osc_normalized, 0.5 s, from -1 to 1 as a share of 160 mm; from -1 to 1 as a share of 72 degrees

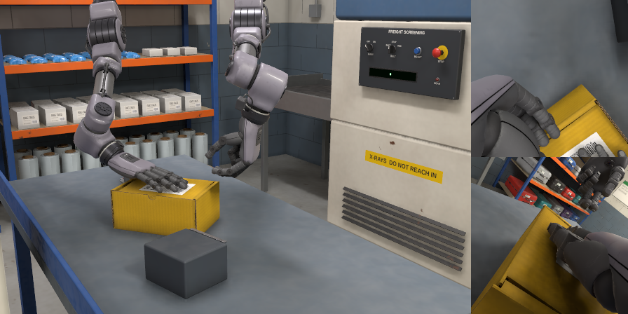R 480 -5 49, 9 26 -96, 29 92 27, 33, tips 55 104 75, 31 147 92, 5 158 96, -20 147 95, -44 122 85. L 537 163 168, -24 -86 -46, -12 -44 89, 22, tips 15 -29 124, 22 -65 125, 5 -66 126, -11 -40 66, -27 -38 60. Base. Camera 1759 307 505, -96 -7 -26, -8 100 -1

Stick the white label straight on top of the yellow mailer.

[-0.038, -0.127, 0.239, 0.000, 0.000, 0.000, 0.40, 0.000, 0.000, 0.000, -0.001, 0.001, 0.000, 0.000, -0.007, 0.006, 0.000, 0.000, 0.000, 0.000, 0.000, 0.000, 0.003, 0.000, 0.001, 0.000, 0.000, 0.000, 0.54, 0.000, 0.000, 0.000, 0.000, 0.000, 0.000, 0.000, 0.000, 0.000, 0.000, 0.000, 0.000, 0.000, 0.000, 0.000, 0.000, 0.000, 0.000]
